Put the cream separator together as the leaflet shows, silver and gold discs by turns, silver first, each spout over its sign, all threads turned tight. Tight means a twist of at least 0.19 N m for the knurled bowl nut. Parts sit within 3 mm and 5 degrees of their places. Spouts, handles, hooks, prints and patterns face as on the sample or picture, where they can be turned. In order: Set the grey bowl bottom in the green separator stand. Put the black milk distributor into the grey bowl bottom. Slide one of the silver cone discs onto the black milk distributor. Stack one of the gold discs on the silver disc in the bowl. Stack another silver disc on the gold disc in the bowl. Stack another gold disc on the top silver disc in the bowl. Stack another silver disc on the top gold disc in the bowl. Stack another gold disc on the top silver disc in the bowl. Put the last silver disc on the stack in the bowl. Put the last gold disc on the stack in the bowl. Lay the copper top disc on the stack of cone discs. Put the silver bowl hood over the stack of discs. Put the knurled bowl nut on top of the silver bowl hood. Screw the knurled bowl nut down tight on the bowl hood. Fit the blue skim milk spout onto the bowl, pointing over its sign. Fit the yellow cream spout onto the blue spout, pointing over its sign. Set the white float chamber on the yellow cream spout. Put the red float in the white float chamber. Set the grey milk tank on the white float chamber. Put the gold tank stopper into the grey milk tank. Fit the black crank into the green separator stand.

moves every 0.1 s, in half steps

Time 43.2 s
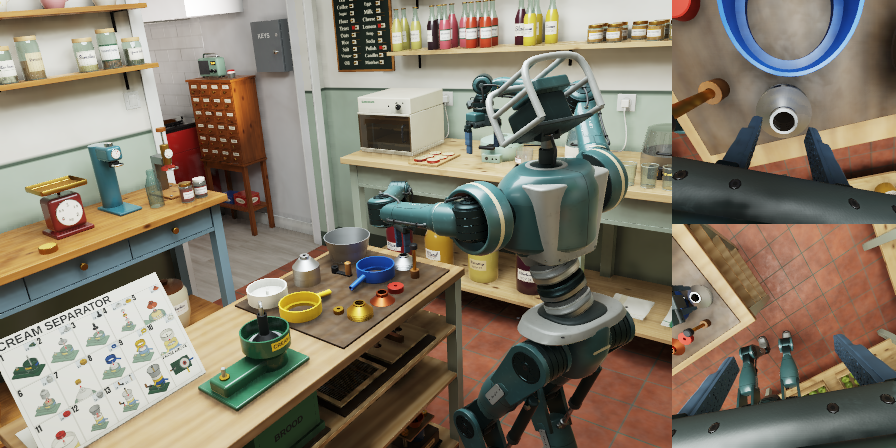C521 R608621720499600500588501548110e677580689 L535700706500600500465500594050e516637633

hold
hold
L500516500500498500500
L500530502
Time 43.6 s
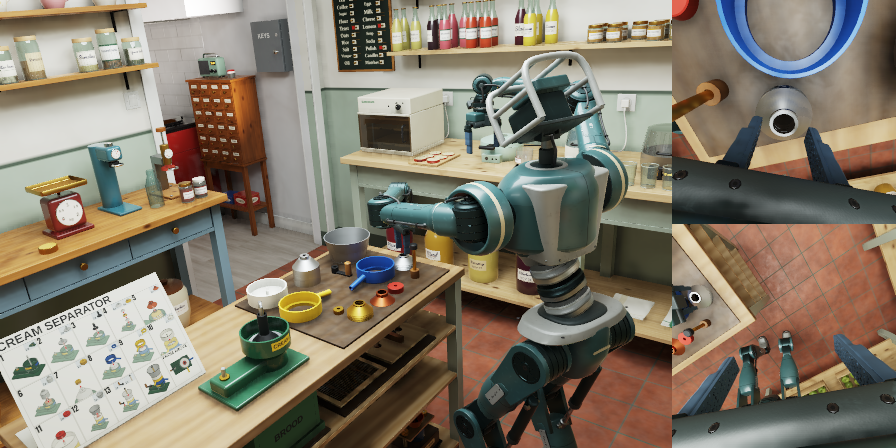C521 R608621720499600500588501548110e677580689 L535703705500600500464500593050e516638633

L502530502
L502520500
hold
L500504500
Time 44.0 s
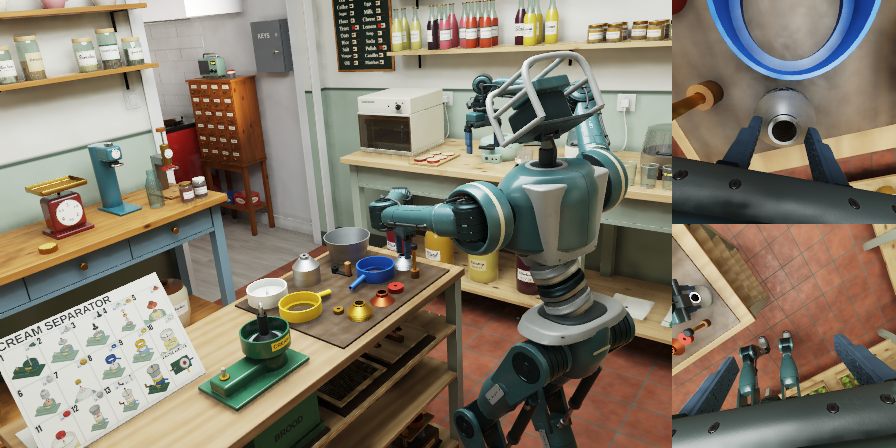C521 R608621720499600500588501548110e677580689 L535706706500600500464500593050e516640634

L500500500500500502478
L500500500
hold
hold
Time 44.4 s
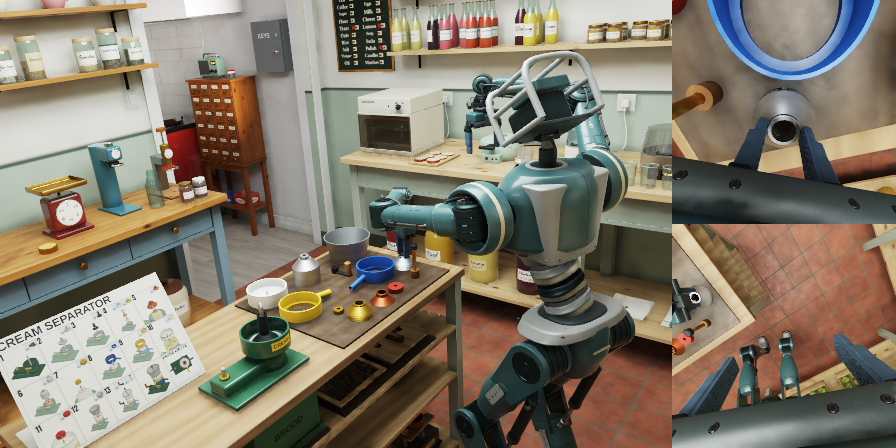C521 R608621720499600500588501548110e677580689 L535706706499600500464500593037e517640634

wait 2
L500498500
L500482500
L498464498
L493450490
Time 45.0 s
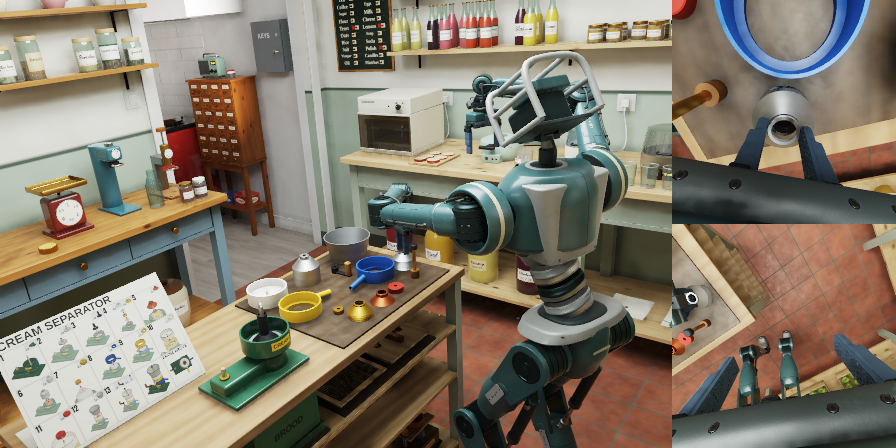C521 R608621720499600500588501548110e677580689 L535701705499600500464500593037e516638633

L481444477
L461446454
L444452431
L437460418
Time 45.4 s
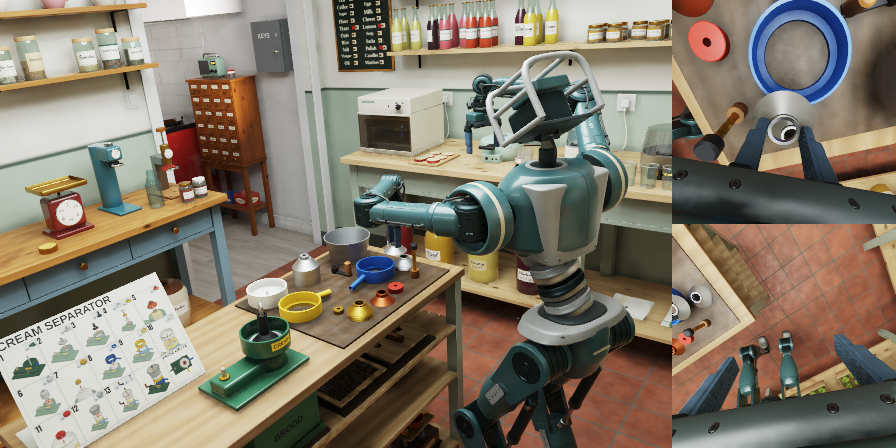C521 R608621720499600500588501548110e677580689 L525690694499600501464499593037e506632624

L435466416
L433472414
L433474414
L433474414
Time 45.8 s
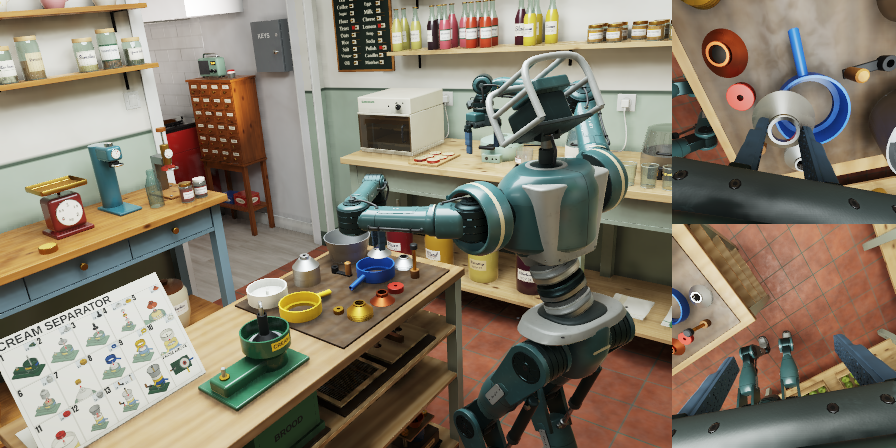C521 R608621720499600500588501548110e677580689 L511684675500600501464499593037e494629605

L433476414
L431478414e475488408
L431476414e483488407
L433476414e491486411
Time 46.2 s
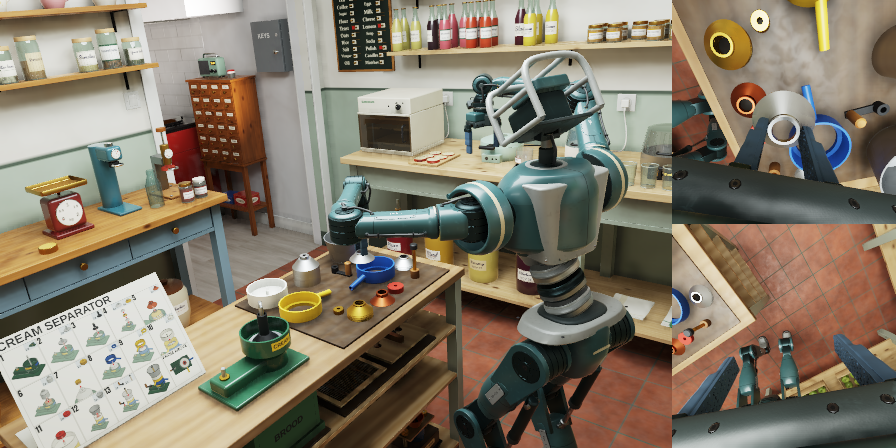C521 R608621720499600500588501548110e677579690 L496678656500600500464499593037e488627584

L433476414
L433476414
L433476416
L431478416
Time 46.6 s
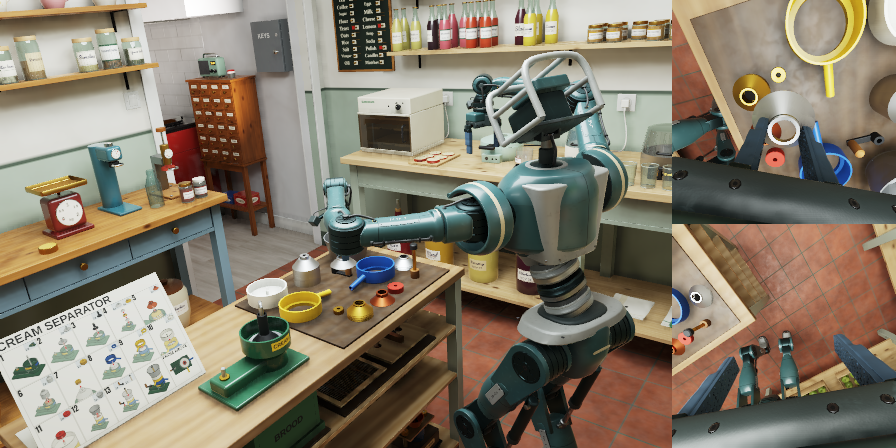C521 R608621720499600500588501548110e677580690 L483674640500600500464500593037e488626565

L431476414
L433476414
L433476414
L433476414
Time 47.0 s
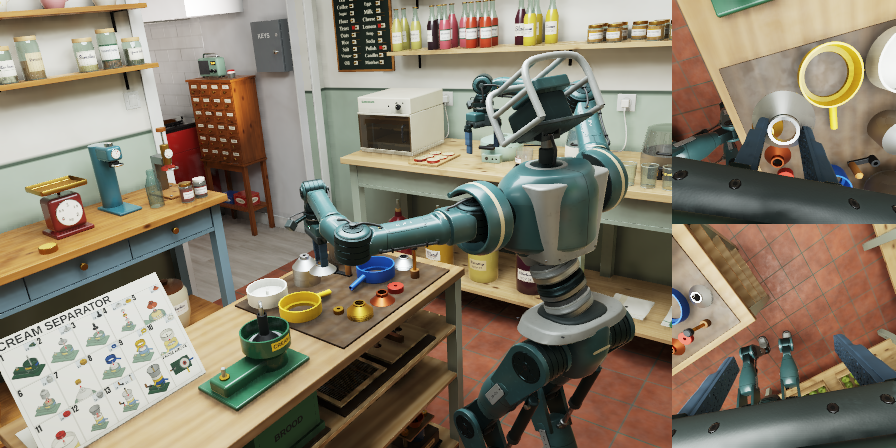C521 R608621720499600500588501548110e677580690 L468669621500600500464500593037e491626551

L431476414
L431476416
L433478414
L433478414
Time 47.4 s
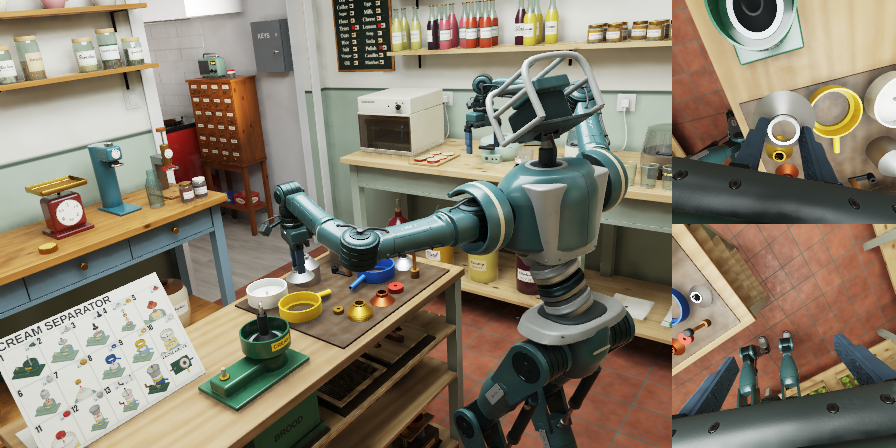C521 R608621720499600500588501548110e677580690 L451663600501600500464500593037e494626543

L431478414
L431480414
L433484414
L437492418
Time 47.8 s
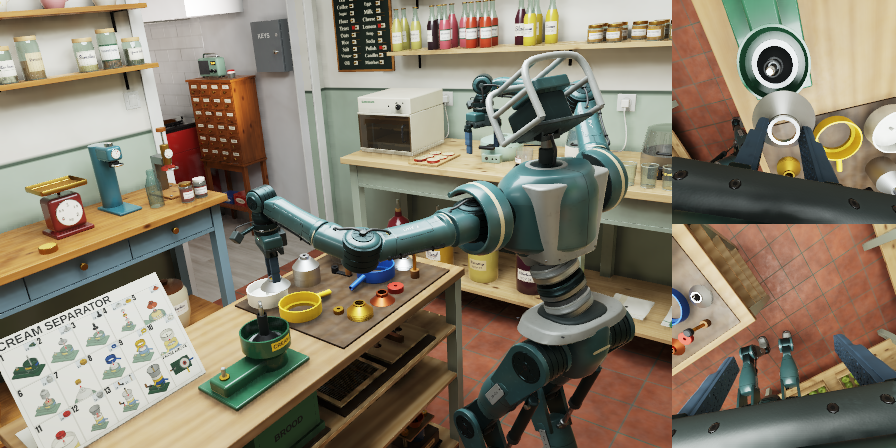C521 R608621720499600500588501548110e677580690 L437659582501600500464500593037e495626541

L442498427
L457508449498500502500
L474516472
L489512489
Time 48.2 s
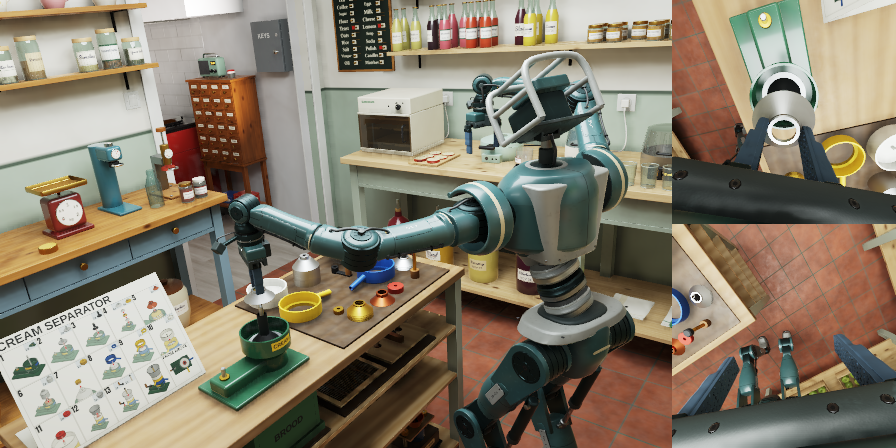C521 R608621720499600500588501548110e677580689 L429661572501600500464500593037e495626542

hold
hold
hold
hold
L500510502
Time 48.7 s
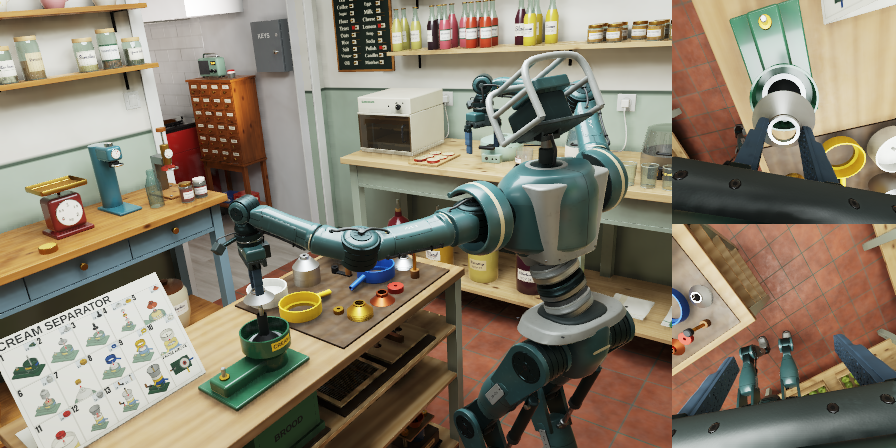C521 R608621720499600500588501548110e677580690 L429661572500600500464500593037e495626542

L500522502502500500500
L500536500
L500548500
L500554502
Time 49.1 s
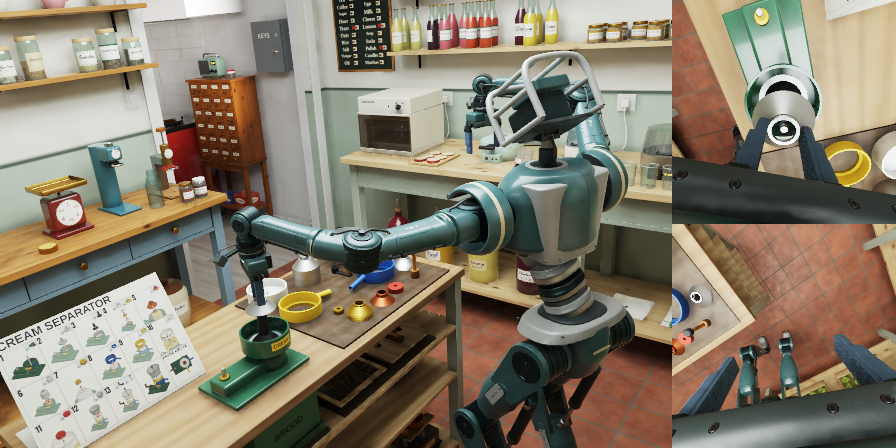C521 R608621720499600500588501548110e677580690 L429669572500600500464500593037e496626541

L500554500
L500542500
L500530500
L500530500
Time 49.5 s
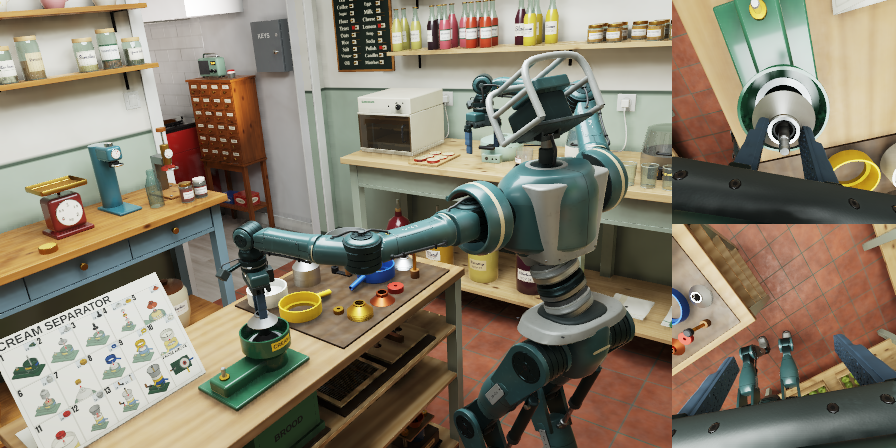C521 R608621720499600500588501548110e677580690 L429679572500600500464500593037e496627539

L500538500
L500544500
L500544500
L500532502
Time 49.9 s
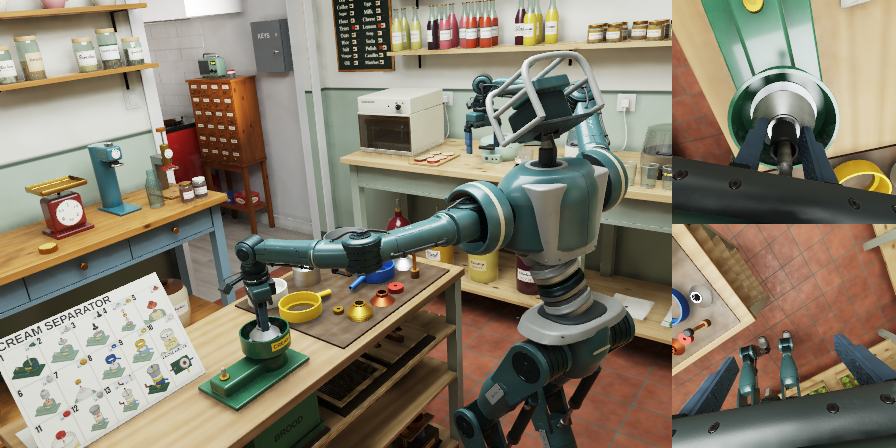C521 R608621720499600500588501548110e677580690 L429688572500600500464500593037e496627539

L500520500
hold
L500502500
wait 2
L500500500500500500514
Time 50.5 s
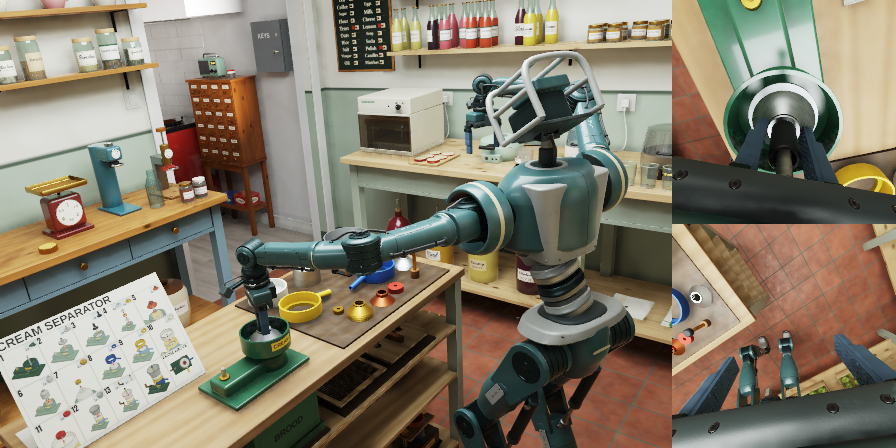C521 R608621720499600500588501548110e677580690 L429690572500600500464500593037e496628540

hold
hold
hold
L500490500
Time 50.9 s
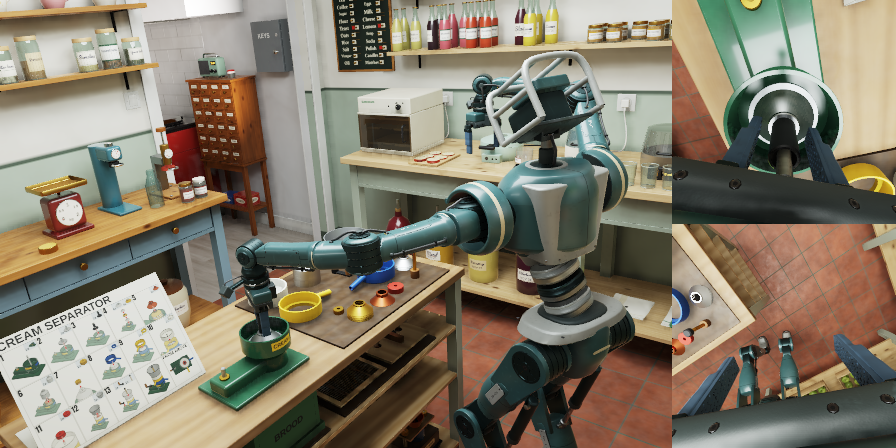C521 R608621720499600500588501548110e677580690 L429690572500600501464500593051e496628540

L500472500
L506446504
L513422511
L531430526500498500500
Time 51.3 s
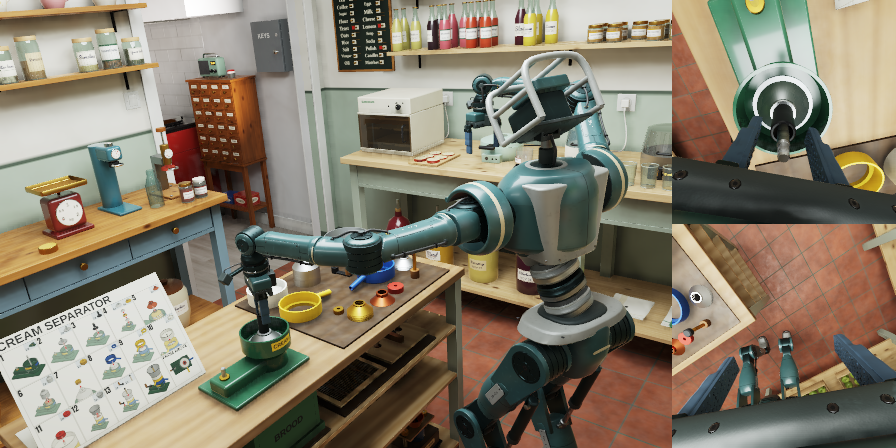C521 R608621720499600500588501548110e677580690 L430679573500600501464500593051e497627539

L553462545500496500500
L571498560498494500500
L578524567500494498500
L578538569500494498500
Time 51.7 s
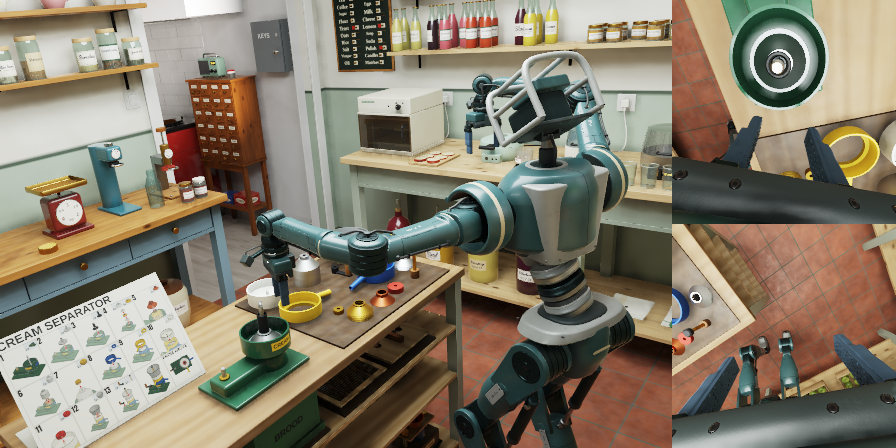C521 R608621720499600500588501548110e677580690 L444676585500600500461500592051e499626534

L578540567500492498500
L578540567500492498500
L578540567500494500500
L578540569500494500500
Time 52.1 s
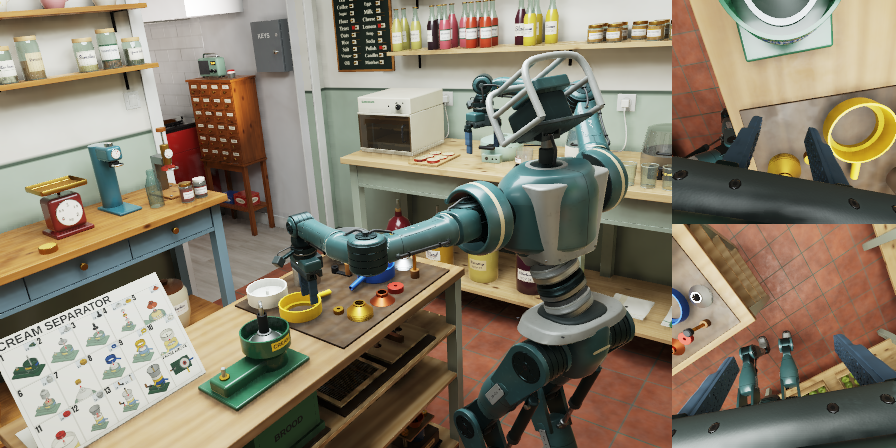C521 R608621720499600500588501548110e677580690 L461685599499600499456500590051e499626535

L578538569502494498500
L578538567502494498500
L578538565500494500500
L576538564500494500500
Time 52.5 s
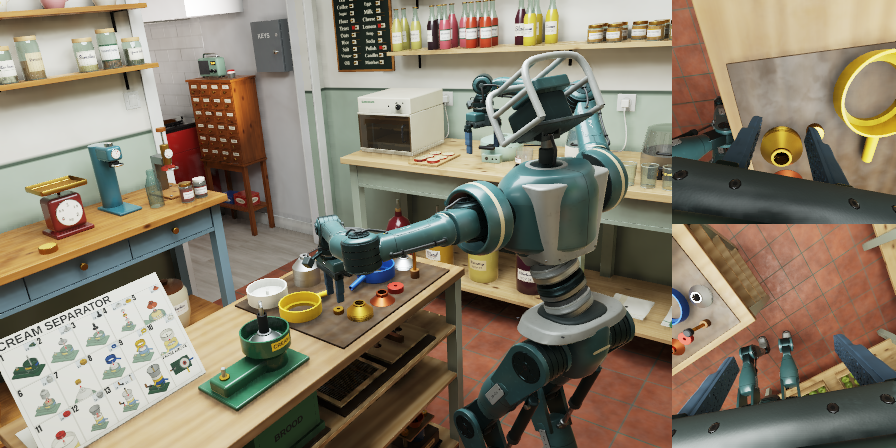C521 R608621720499600500588500548110e677580689 L478693614499600500452500588051e495628542

L571536562500494498500
L557528549500494498500
L540518534e488504533
L523510519
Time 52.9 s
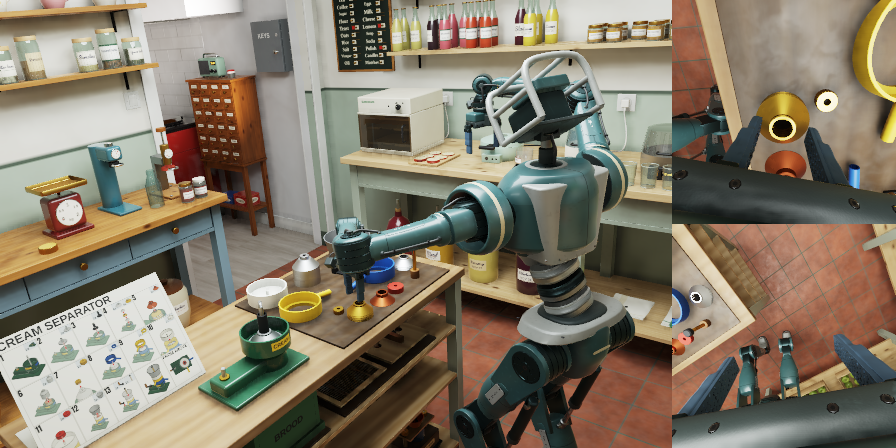C521 R608621720499600500588501548110e677579690 L490699624500600499449501586051e491631551

hold
hold
hold
hold
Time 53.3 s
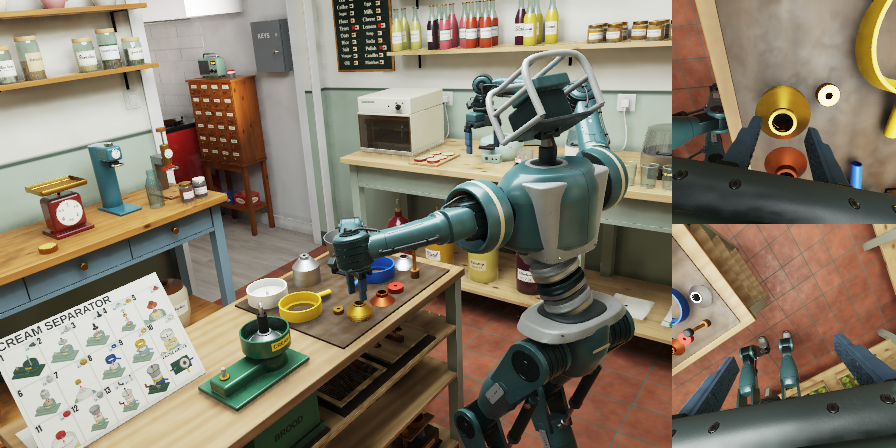C521 R608621720499600500588501548110e677579690 L492700625500600500449500586051e491631552

L502516500
L504530500502500500500
L504530500
L500520502
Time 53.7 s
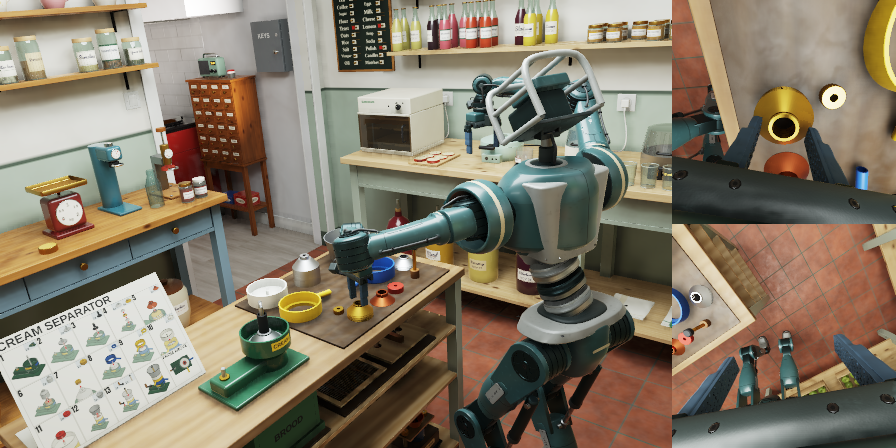C521 R608621720499600500588501548110e677579690 L492705625500600500449500586051e491632552

L500512500
L500504500
hold
L500500500500500500478
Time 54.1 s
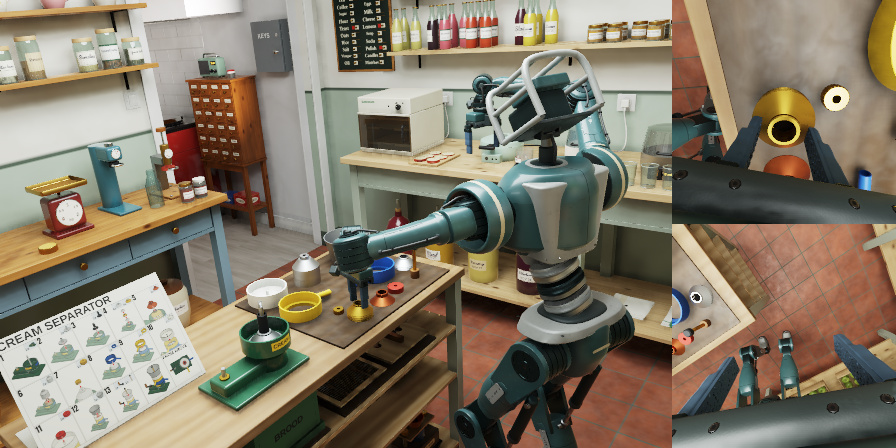C521 R608621720499600500588501548110e677579690 L492706626500600500449500586051e491632553

hold
hold
hold
L500498500
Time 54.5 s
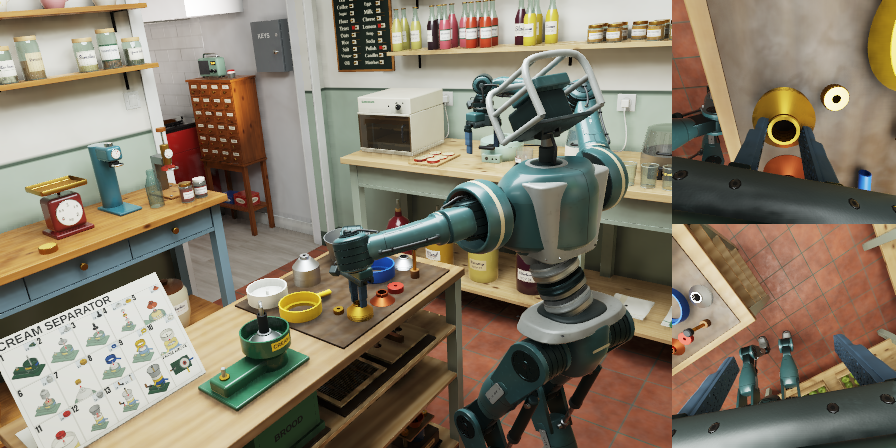C521 R608621720499600500588501548110e677579690 L492706626500600500449500586037e491632553

L500484500
L498464500
L498446500
L496434496
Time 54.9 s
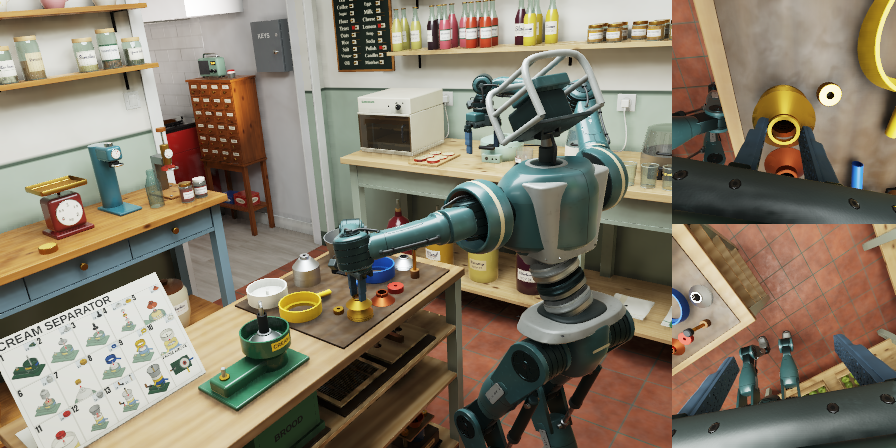C521 R608621720499600500588501548110e677579690 L492701625500600500449500586037e491631551

L485420485
L471410474
L458414464500498500500
L445424453500494500500
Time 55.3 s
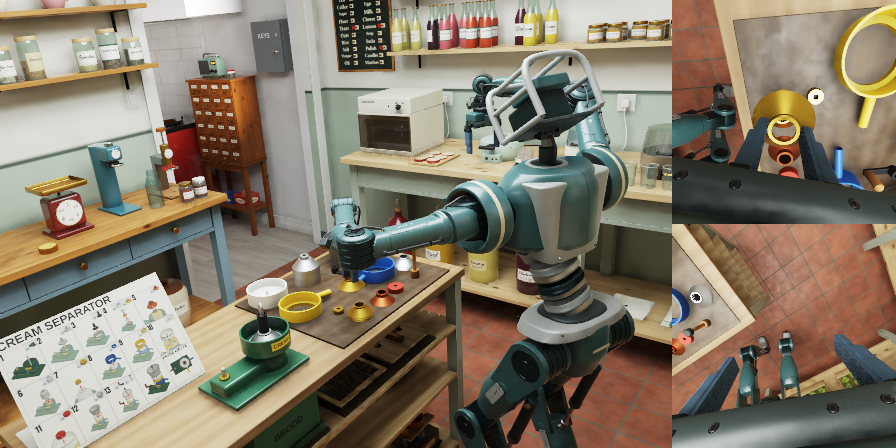C521 R608621720499600500588501548110e677579690 L486681620500600501448499586037e493627545

L435436444498494500500e516496465
L427446440498494500500e516500469
L424456436500494500500e514498471
L422462433500494502500e511496475
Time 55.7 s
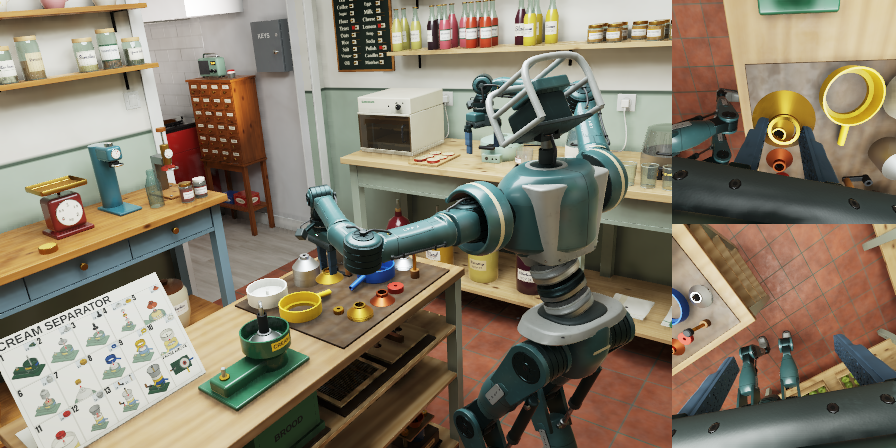C521 R608621720499600500588501548110e677580689 L471669608501600501444500583037e497626538

L422470431498492502500e509498480
L420476433498492502500e507500488
L418478431500494502500e502500494
L420478431500494500500e498500500
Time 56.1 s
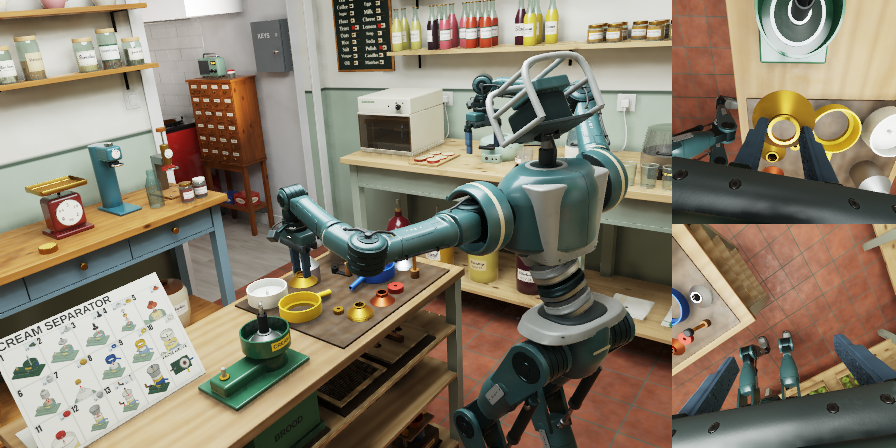C521 R608621720499600500588501548110e677580689 L454663593500600500440500580037e498626535

L420478431500492500500e493500510
L420482431498492502500
L422490435498494502500
L429498444500496502500
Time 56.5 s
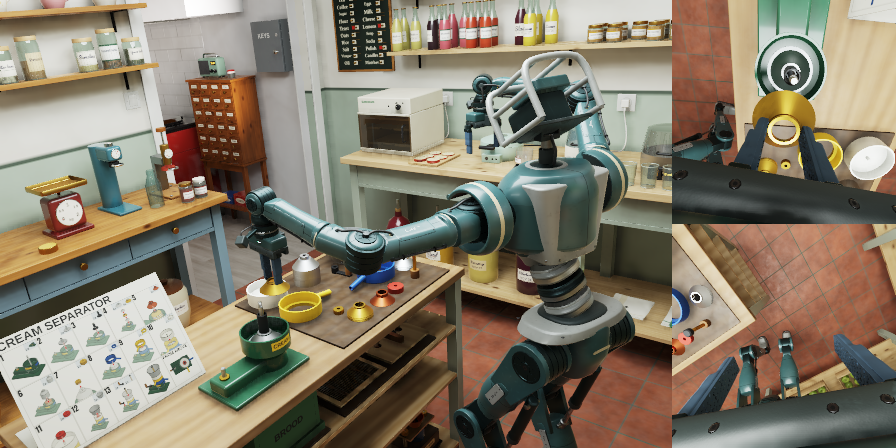C521 R608621720499600500588501548110e677580689 L438659580501600500436500577037e496626539

L450508459
L471516478498498502500
L486512493
hold
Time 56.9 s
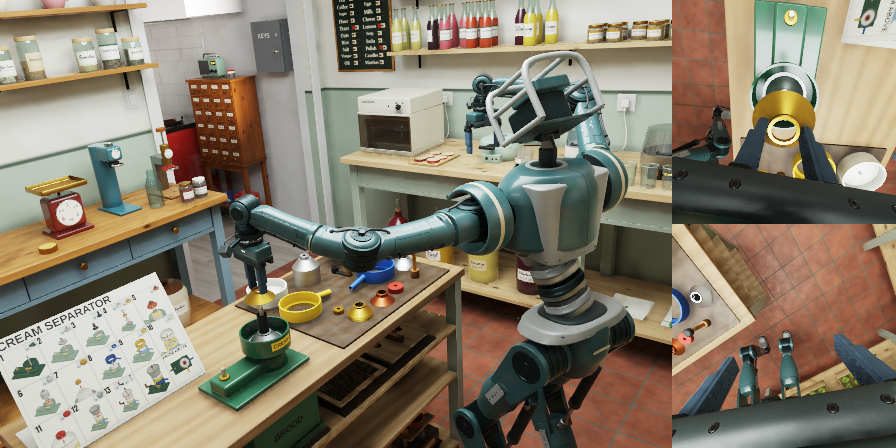C521 R608621720499600500588501548110e677580689 L429661572500600500435500576037e495626542

L500500500
hold
L500502500
L500510500
L500520500
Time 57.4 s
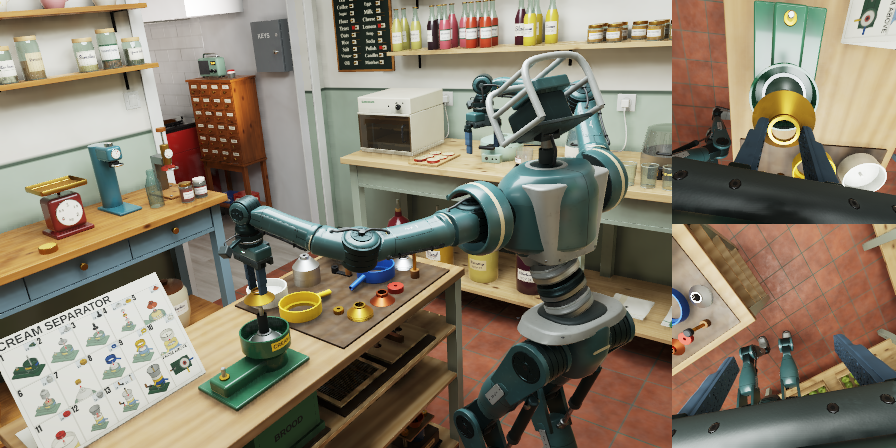C521 R608621720499600500588501548110e677580689 L429662572500600500435500576037e495626542

L500536500
L500548500
L500554500
L500552500
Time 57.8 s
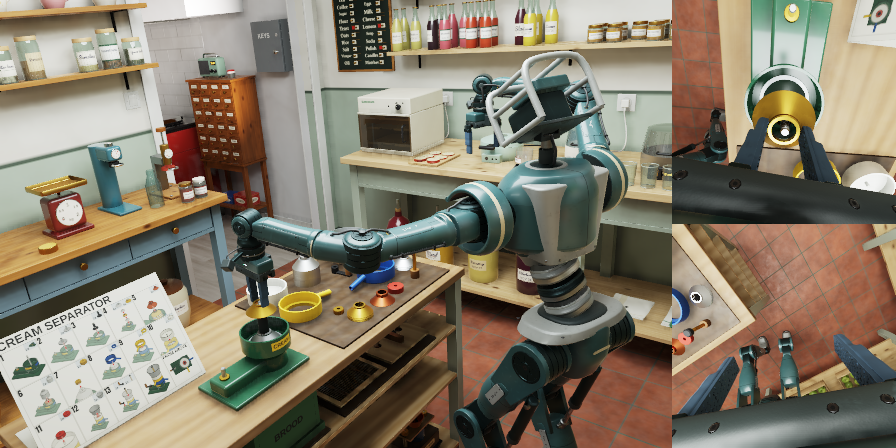C521 R608621720499600500588501548110e677580689 L429672572500600500435500576037e496626540

L500542500
L500530500
L500532500
L500538500
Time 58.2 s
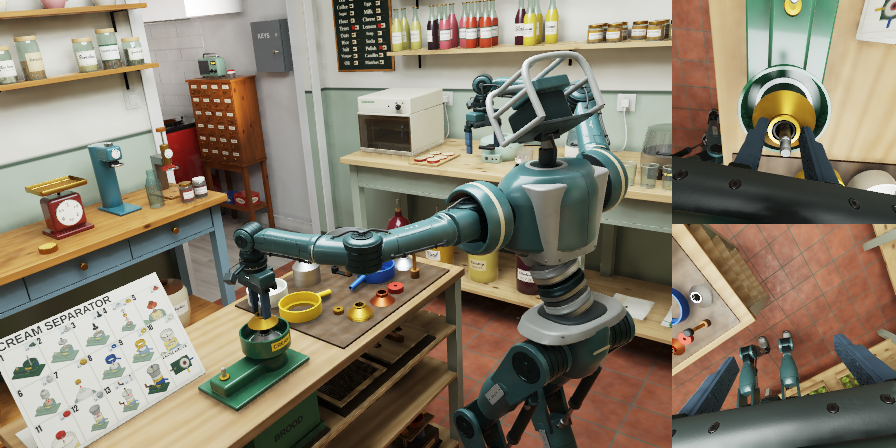C521 R608621720499600500588501548110e677580689 L429679572500600500435500576037e496627539

L500542500
L500542500
L500534500
L498520500
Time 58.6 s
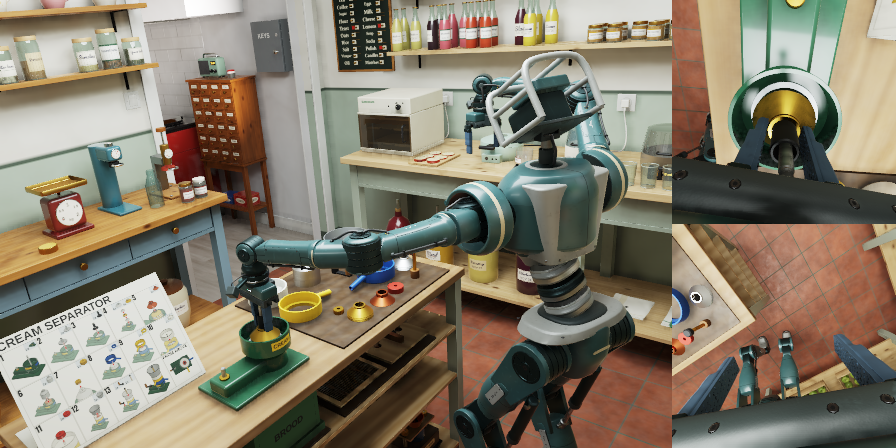C521 R608621720499600500588501548110e677580689 L429689572500600500435500576037e496627539

L500508502
hold
L500500500
hold
